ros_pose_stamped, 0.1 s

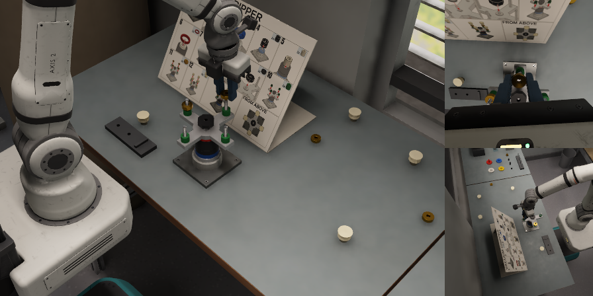R 461 -104 187, 10 2 -100, 10 -99 -1, 24. Base. Camera -301 -833 1068, 50 49 -71, 70 -72 0
pose: {position: {x: 0.4610, y: -0.1037, z: 0.1865}, orientation: {x: -0.998, y: -0.050, z: -0.048, w: 0.007}}
gripper: {position: 0.0244}
base: {forward: 0.0000, left: 0.0000, turn_left: 0.000}

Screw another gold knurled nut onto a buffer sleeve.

pose: {position: {x: 0.4614, y: -0.1037, z: 0.1860}, orientation: {x: -0.997, y: -0.051, z: -0.050, w: 0.005}}
gripper: {position: 0.0135}
base: {forward: 0.0001, left: 0.0000, turn_left: 0.000}
